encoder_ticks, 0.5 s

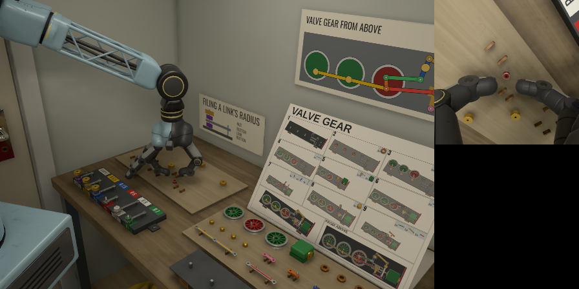R joints -39 72 -65 105 -103 -62 18, 705 -63 37, -1 0 -100, -22 97 0, 24, tips 0 -25 158, 30 124 157, 0 23 159, -30 124 157. Torso joints 596. Base. Camera -212 -430 612, 87 23 -44, 26 -97 1
1608,2872,1307,3241,877,1339,2255,24,0,-25,158,30,124,157,0,23,159,-30,124,157,596,0,0,2048

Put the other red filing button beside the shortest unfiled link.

1616,2883,1324,3240,897,1351,2244,13,0,-21,157,30,124,158,0,16,159,-30,123,158,596,0,0,2048
